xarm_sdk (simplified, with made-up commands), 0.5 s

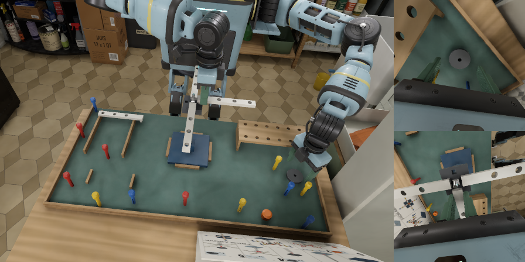R 469 36 1110, 0 0 -100, -100 -2 0, 19. L 537 376 904, 0 0 -100, 87 50 0, 79. Base. Camera 1061 30 1630, -66 -1 -75, -8 99 7
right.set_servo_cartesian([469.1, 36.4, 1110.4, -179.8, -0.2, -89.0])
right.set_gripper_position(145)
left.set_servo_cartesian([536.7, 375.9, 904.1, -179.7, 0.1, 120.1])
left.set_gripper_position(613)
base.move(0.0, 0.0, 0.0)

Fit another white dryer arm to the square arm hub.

right.set_servo_cartesian([469.0, 36.4, 1100.0, -179.8, -0.1, -89.1])
right.set_gripper_position(75)
left.set_servo_cartesian([536.7, 376.0, 904.1, -179.7, 0.1, 120.1])
base.move(0.0, -0.1, 0.0)
